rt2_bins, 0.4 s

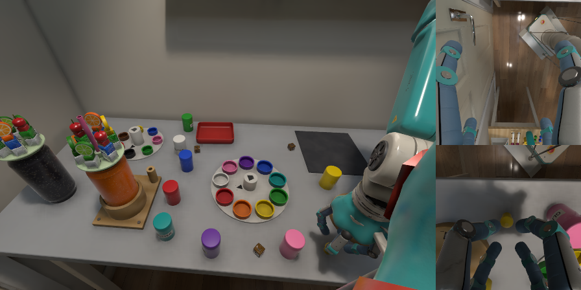R 104 -337 60, 2 -1 -100, 100 -1 2, 29, tips 0 -21 123, 21 0 123, 0 21 123, -21 0 123. L 389 266 595, 0 0 -100, 0 -100 0, 126, tips 0 73 123, 73 0 123, 0 -73 123, -73 0 123. Base. Head -42 42. Camera 138 -56 452, 55 -50 -67, -67 -74 0

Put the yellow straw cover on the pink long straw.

0 128 128 126 128 128 129 197 128 128 128 128 128 128 128 128 128 128 128 128 128 128 128 128 128 128 0 128 128 128 128 128 128 128 128 128 128 128 128 128 128 128 128 128
